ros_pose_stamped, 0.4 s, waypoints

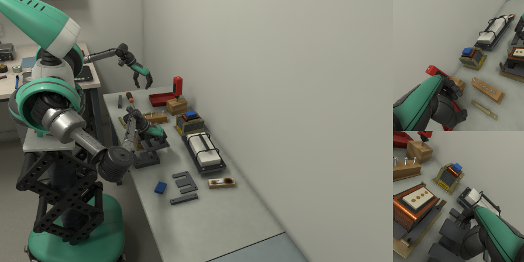R 419 -44 77, 3 2 -100, 97 24 3, 35, tips 15 23 124, 24 73 125, 6 73 125, -10 42 56, -22 41 50. L 406 320 193, 1 0 -100, -96 30 -1, 29, tips 15 -25 124, 21 -69 126, 4 -69 125, -12 -70 122, -28 -72 109. Base. Camera 238 -1173 1005, 26 76 -59, 96 -26 8
right_pose: {position: {x: 0.4187, y: -0.0437, z: 0.0773}, orientation: {x: 0.615, y: 0.788, z: 0.016, w: 0.006}}
right_gripper: {position: 0.0349}
right_thumb: {thumb_x: 0.0148, thumb_y: 0.0232, thumb_z: 0.1240}
right_index: {index_x: 0.0236, index_y: 0.0730, index_z: 0.1251}
right_middle: {middle_x: 0.0059, middle_y: 0.0732, middle_z: 0.1251}
right_ring: {ring_x: -0.0099, ring_y: 0.0422, ring_z: 0.0561}
right_little: {little_x: -0.0221, little_y: 0.0415, little_z: 0.0505}
left_pose: {position: {x: 0.4065, y: 0.3196, z: 0.1930}, orientation: {x: -0.593, y: 0.805, z: -0.002, w: 0.004}}
left_gripper: {position: 0.0294}
left_thumb: {thumb_x: 0.0153, thumb_y: -0.0246, thumb_z: 0.1243}
left_index: {index_x: 0.0209, index_y: -0.0691, index_z: 0.1256}
left_middle: {middle_x: 0.0042, middle_y: -0.0689, middle_z: 0.1254}
left_ring: {ring_x: -0.0124, ring_y: -0.0699, ring_z: 0.1216}
left_little: {little_x: -0.0275, little_y: -0.0720, little_z: 0.1090}
base: {forward: 0.0000, left: 0.0000, turn_left: 0.000}

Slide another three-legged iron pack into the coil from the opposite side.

right_pose: {position: {x: 0.4128, y: -0.0321, z: 0.0651}, orientation: {x: 0.651, y: 0.759, z: 0.012, w: 0.009}}
right_gripper: {position: 0.0200}
right_thumb: {thumb_x: 0.0161, thumb_y: 0.0423, thumb_z: 0.1190}
right_index: {index_x: 0.0226, index_y: 0.0634, index_z: 0.1231}
right_middle: {middle_x: 0.0063, middle_y: 0.0650, middle_z: 0.1221}
right_ring: {ring_x: -0.0100, ring_y: 0.0419, ring_z: 0.0563}
right_little: {little_x: -0.0216, little_y: 0.0411, little_z: 0.0507}
left_pose: {position: {x: 0.4063, y: 0.3197, z: 0.1935}, orientation: {x: -0.593, y: 0.805, z: -0.002, w: 0.005}}
left_gripper: {position: 0.0296}
left_thumb: {thumb_x: 0.0153, thumb_y: -0.0247, thumb_z: 0.1243}
left_index: {index_x: 0.0209, index_y: -0.0690, index_z: 0.1257}
left_middle: {middle_x: 0.0041, middle_y: -0.0689, middle_z: 0.1254}
left_ring: {ring_x: -0.0124, ring_y: -0.0698, ring_z: 0.1217}
left_little: {little_x: -0.0274, little_y: -0.0722, little_z: 0.1090}
base: {forward: 0.0000, left: 0.0001, turn_left: 0.000}
